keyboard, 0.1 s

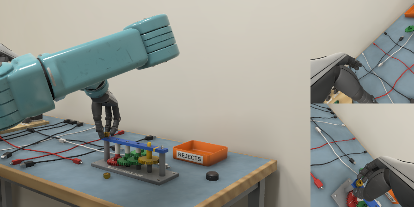R -140 280 1132, 0 100 0, 45 0 89, 24, tips 15 27 124, 24 66 126, 6 66 125. L -448 170 1287, 0 100 0, -62 0 -78, 96, tips 15 12 123, 21 -106 124, 4 -106 125. Base. Camera 375, 0 17 98, 100 1 0

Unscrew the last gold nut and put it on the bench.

R> e12 x1
